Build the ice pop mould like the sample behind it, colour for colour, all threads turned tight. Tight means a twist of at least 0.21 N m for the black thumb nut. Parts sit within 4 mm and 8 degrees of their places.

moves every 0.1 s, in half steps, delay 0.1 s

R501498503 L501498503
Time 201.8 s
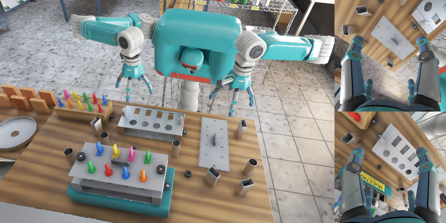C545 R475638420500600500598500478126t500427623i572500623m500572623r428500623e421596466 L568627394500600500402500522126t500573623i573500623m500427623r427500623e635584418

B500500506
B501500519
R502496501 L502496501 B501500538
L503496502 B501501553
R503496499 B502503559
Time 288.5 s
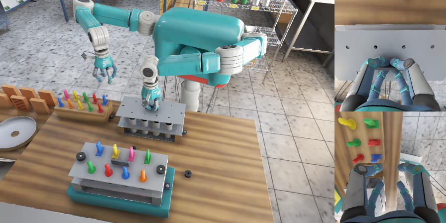C545 R436655460500600500581500559046t500470623i530500623m500530623r470500623e404601524 L493666422502600504419504441007t500510622i511500622m500489622r489500623e562598417

L502504501
L502506501
L502508501
L502506501
L501504503
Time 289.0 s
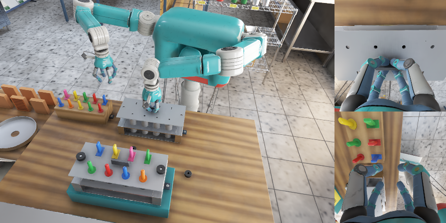C545 R436655460500600500581500559046t500470623i530500623m500530623r470500623e404601524 L494669422501600503419503441007t500510622i511500622m500489622r489500623e563599417

hold
L501498503
hold
hold
L499506502
L501516503t500480487i468499474m499534470r534499471
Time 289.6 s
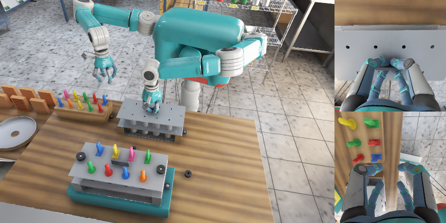C545 R436655460500600500581500559046t500470623i530500623m500530623r470500623e404601524 L494670422501600503419503441007t500510622i511500622m500489622r489500623e563600417

L502514501t500493496i487499493m500514492r514499492
L500506500t500501500i501500500m500499500r499500500
Lt500502500i502500500m500498500r498500500
Lt500503500i503500500m500497500r497500500
Lt500503500i504500500m500496500r497500500
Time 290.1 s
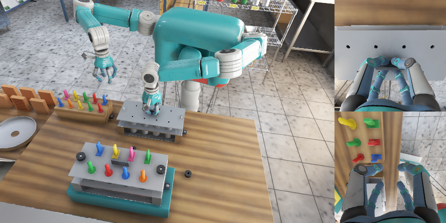C545 R436655460500600500581500559046t500470623i530500623m500530623r470500623e404601524 L494673422501600503419503441012t500513623i513500622m500487623r487500623e563601417

Lt500508500i508500500m500492500r492500500
Lt500509500i508500501m500492500r492500500
Lt500505500i504500501m500495500r494500500
Lm500498500r498500500
hold
L502494501t500504500i505500500m500495500r495500500
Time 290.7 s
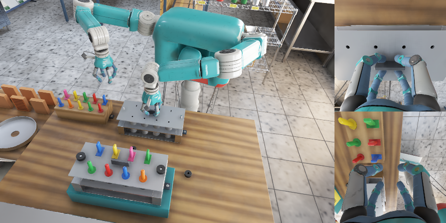C545 R436655460500600500581500559046t500470623i530500623m500530623r470500623e404601524 L493673422501600503419503441029t500521623i521500623m500479623r479500623e563601417

L502468501500498500500t500508500i508500500m500493500r493500500
L504442498500496500500t500507500r493500500
L513440485500488500500
L525452464500480500500
L544470433498478499500
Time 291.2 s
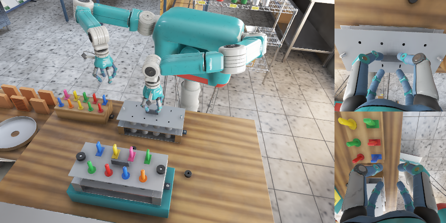C545 R436655460500600500581500559046t500470623i530500623m500530623r470500623e404601524 L495663419501600504423503436043t500529623i528500623m500472623r472500623e565596416

L557486410498478499500
L563498400500476500500
L566504397499476502500
L566508400497478501500
L566506397498478499500
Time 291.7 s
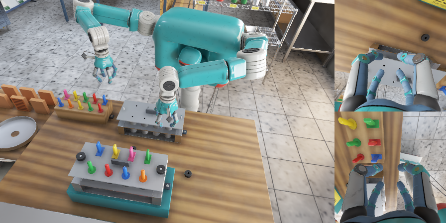C545 R436655460500600500581500559046t500470623i530500623m500530623r470500623e404601524 L511661394500600503439502421043t500529623i528500623m500472623r471500623e579595408

L566506397498478499500
L565506399497478501500
L562510402497478501500
L555514412500478500500
L540532435500478500500
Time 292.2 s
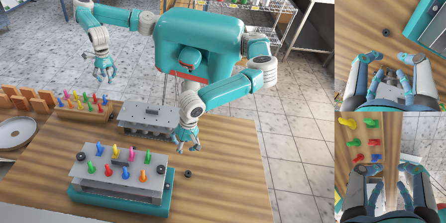C545 R436655460500600500581500559046t500470623i530500623m500530623r470500623e404601524 L529665366500600502457501410043t500529623i529500623m500472623r471500623e589600404

L524556461497476501500
L511580484497476501500
L502592497497478501500
L499584502497478501500
L499564502497478501500
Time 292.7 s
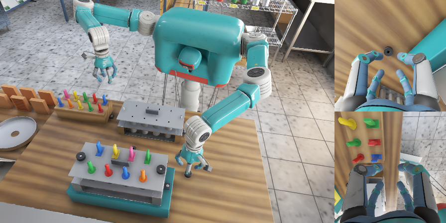C545 R436655460500600500581500559046t500470623i530500623m500530623r470500623e404601524 L534684359500600501477501403043t500529623i529500623m500472623r471500623e588611403

L499534502
L499510502500496500500
hold
L501496503
hold
L508504503
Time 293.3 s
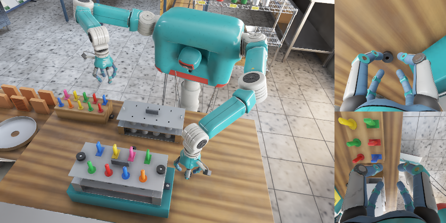C545 R436655460500600500581500559046t500470623i530500623m500530623r470500623e404601524 L533692359500600500485500401043t500529623i529500623m500472623r471500623e587617403

L512514503i499500500
L511522502t500495499i491500498m500507498r508500498
L503526502t500497500i496500500m500503500r503500500
L499520502t500490500i495500500m500509500r510500500
L499510502t500497501i496500501m500502501r503500501
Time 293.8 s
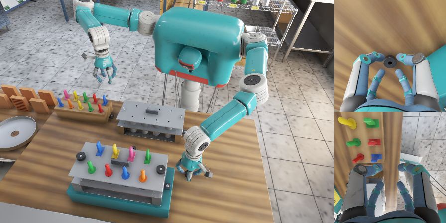C545 R436655460500600500581500559046t500470623i530500623m500530623r470500623e404601524 L535696359500600500485500401037t500526623i524500623m500475622r475500622e588619403

Lt500496500i495500500m500503500r504500500
L502500501t500498500m500503500r502500500
Lt500488495i484500492m500516493r517500492
Lt500497500i498500500m500502500r503500500
Lt500495497i491500496m500508496r509500496
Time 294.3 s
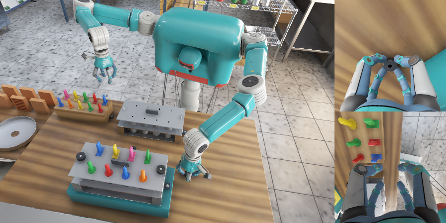C545 R436655460500600500581500559046t500470623i530500623m500530623r470500623e404601524 L535698359500600500485500401024t500519623i518500623m500481622r481500623e587621403

Lt500487493i479500489m500519490r520500489
L501492503t500481489i471500482m500527483r528500482
L501470503500498500500t500481489m500527483
L502440501500494500500t500481488i471500480m500528482r529500481
L502412501498488499500t500481489i471500481e511440495
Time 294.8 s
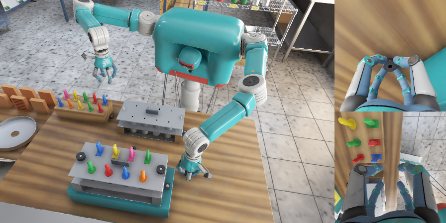C545 R436655459500600500581500559046t500470623i530500623m500530623r470500623e404601524 L535696359500600500486500401022t500517622i517500622m500482622r482500622e588619403

L501396503500484500500
L500388507500484500500t500481489i471500480
L501390513500484500500
L498414528500484500500
L494444547501484498500
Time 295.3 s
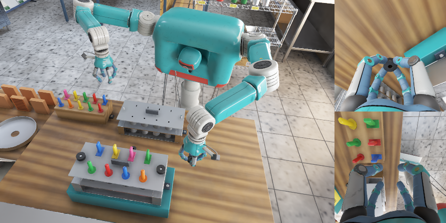C545 R436655460500600500581500559046t500470623i530500623m500530623r470500623e404601524 L535669360500600500499500400021t500517622i517500622m500482622r482500622e592602403

L490468578501484498500
L488480603500484500500i470500480r529500481
L486486616500484500500
L485488618500484500500
L485488618502482501500
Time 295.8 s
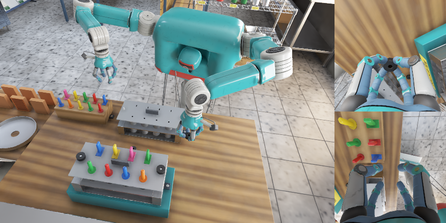C545 R436655460500600500581500559046t500470623i530500623m500530623r470500623e404601524 L532660382500600499514499401021t500517622i517500622m500482622r482500622e598590404

L484490615503482499500e489462516
L486496609501484498500
L488504599500484500500
L492520572500484500500
L496530545500484500500
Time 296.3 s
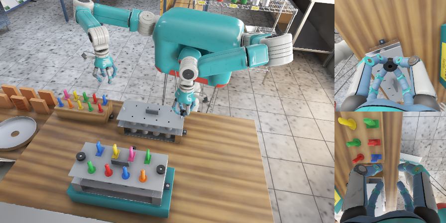C545 R436655460500600500581500559046t500470623i530500623m500530623r470500623e404601524 L527659412500600500529500404021t500517622i517500622m500482622r482500622e595581408

L497522522
L500506507502496501500
hold
hold
L503508499
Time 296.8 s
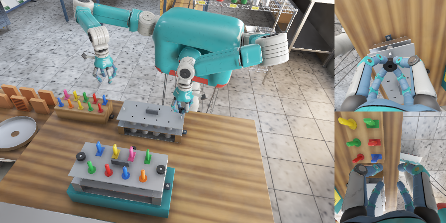C545 R436655460500600500581500559046t500470623i530500623m500530623r470500623e404601524 L527664418500600500537500407021t500517622i517500622m500482622r482500622e592582409

L504518498
L503522499
L502516501
L502512501
L502510501
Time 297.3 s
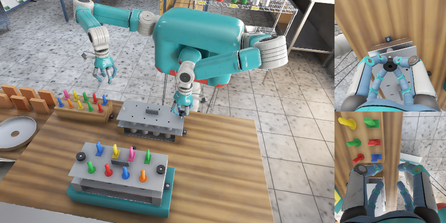C545 R436655460500600500581500559046t500470623i530500623m500530623r470500623e404601524 L527668418500600500537500407021t500517622i517500622m500482622r482500622e592584408

L502510501
L500510500
L499508502
L499504502
hold
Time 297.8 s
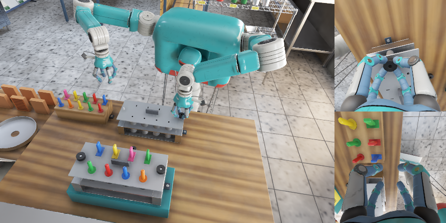C545 R436655460500600500581500559046t500470623i530500623m500530623r470500623e404601524 L527672418500600500537500407021t500517622i517500622m500482622r482500622e591586407

hold
R512492479t500501500i497500500m500497500r503500500
R524486454t500507498i490500497m500489497r511500497
R537494428t500502499i496500499m500496499r504500499
R545506412t500499501i502500501m500502501r499500501
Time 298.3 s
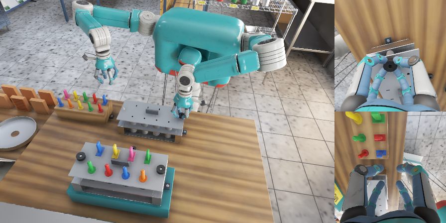C545 R439654453500600500581500559037t500474622i525500622m500525622r475500622e404602518 L527672418500600500537500407021t500517622i517500622m500482622r482500622e591586407

R551514404r495500502
R552518400t500498501
R552520400
R553520401
R555522399
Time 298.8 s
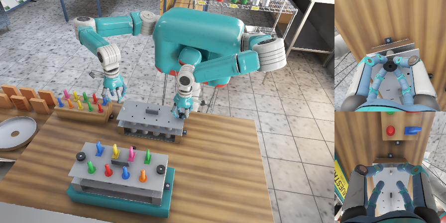C545 R453659426500600501581500559044t500471623i528500623m500529623r472500623e413609489 L527672418500600500537500407021t500517622i517500622m500482622r482500622e591586407

R553524398
R552526402e579512421
R550532406
R544546418
R534560436
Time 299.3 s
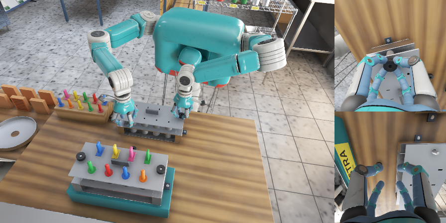C545 R467667399500600501581500559044t500471623i528500623m500529623r471500623e434614465 L527672418500600500537500407021t500517622i517500622m500482622r482500622e591586407

R523576453
R518584464
R511576476
R508558488
R503530495
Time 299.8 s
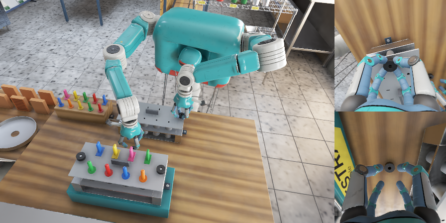C545 R473688388500600501581500559044t500471623i528500623m500529623r471500623e451625456 L527672418500600500537500407021t500517622i517500622m500482622r482500622e591586407

R501508498
hold
hold
R501506503
R501514503498500499500i499500500m500499500r501500500
R499522502t500504499i493500498m500493498r507500498
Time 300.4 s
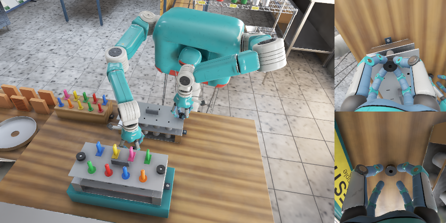C545 R473692387500600500581500559044t500471623i528500623m500529623r471500623e453628456 L527672418500600500537500407021t500517622i517500622m500482622r482500622e591586407

R498524503t500503500i496500500m500496500r504500500
R501520503t500510500i495500500m500495500r505500500
R499510502t500504501i496500501m500496501r504500501
R499504502t500504500i495500500m500495500r505500500
Rt500503500i495500500m500495500r505500500
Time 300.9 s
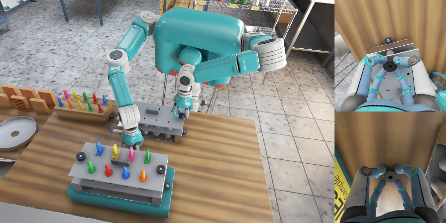C545 R473697388500600500581500559030t500479623i522500623m500522623r478500623e454631456 L527672418500600500537500407021t500517622i517500622m500482622r482500622e591586407

Rt500511495i486500493m500485493r514500493
Rt500521489i473500483m500473483r527500483
Rt500518490i475500485m500475485r524500485
Rt500518490i476500485m500476485r524500485 Li470499479r528499482
R500492500500498500500t500519489i474500484m500474484r526500484
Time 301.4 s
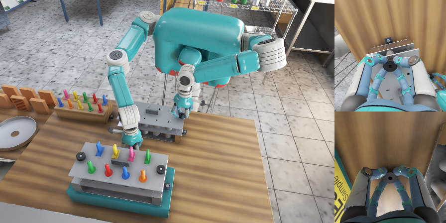C545 R473697388500600500581500559022t500482622i518500622m500518622r482500622e454631456 L527672418500600500537500407021t500517622i517500622m500482622r482500622e591586407

R499468502500492500500i473500483m500473483
R498440506500484500500e479464503
R495414518500476500500r527500483e460448509
R490402532500466500500
R483402549500462500500
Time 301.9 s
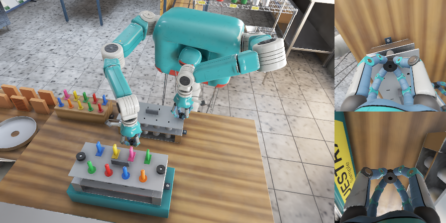C545 R472683390500600500571500570022t500483622i517500622m500518622r482500622e449624457 L527672418500600500537500407021t500517622i517500622m500482621r482500622e591586407

R478412567500462500500
R472432587500462500500
R468452604501462498500 Li470499479m501528482r529499482
R466468606501462498500e420480574 Li470499479m501528482r529499482
R468478599500462500500e433482573 Li470499479m501528482r529499482
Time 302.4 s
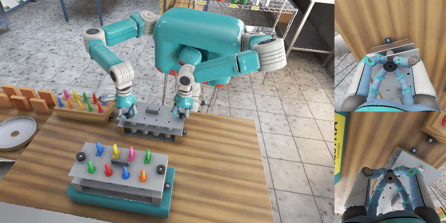C545 R465665412500600499542501591022t500483622i517500622m500518622r482500622e428614471 L527672418500600500537500407021t500517622i517500622m500482622r482500622e591586407

R475488582502462501500e452488559 Li470499479m501528482r528499482
R481496562503464499500
R491504535503478499500
hold
R500498500
